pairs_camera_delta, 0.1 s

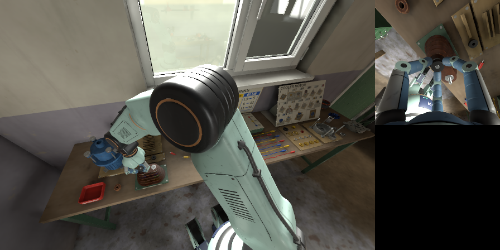R -229 210 608, -1 69 72, 75 -47 46, 26, tips 0 -21 146, 17 10 146, -19 10 146. Base. Head -26 46. Camera 1428, 0 -70 -72

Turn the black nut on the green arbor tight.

position x=+0 y=+0 z=+0 rotation rx=+0.0 ry=+4.9 rz=+5.0 grip=-17 thumb thumb_x=+0 thumb_y=+8 thumb_z=-2 index index_x=-8 index_y=-5 index_z=-4 middle middle_x=+10 middle_y=-5 middle_z=-4 | base forward=+0 left=+0 turn_left=+0.0
